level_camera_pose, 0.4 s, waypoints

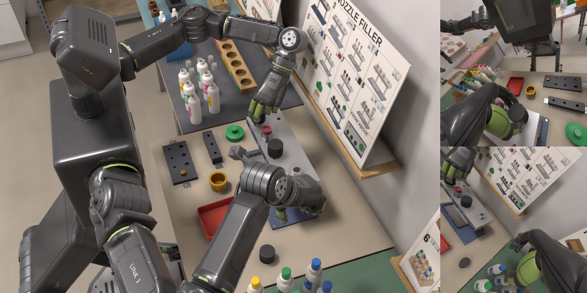R 116 835 570, -1 100 0, 81 1 59, 45, tips 15 17 124, 24 77 125, 7 77 125, -10 40 66, -21 39 60. L 63 929 975, -15 98 9, 48 -1 88, 33, tips 16 -21 124, 24 -70 125, 6 -68 125, -10 -43 56, -22 -42 51. Base. Camera 1151, -4 74 67, 100 5 0
R529709392499600500581501559045t500500500i500500500m500500500r500500500l500500500 L516732494485598509548499588033t500500500i500500500m500500500r500500500l500500500 B500500500

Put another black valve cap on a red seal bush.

R529709392499600500581501558045 L515733493498598517598498521018t501479495i499511497m499509496r500501500l501500500
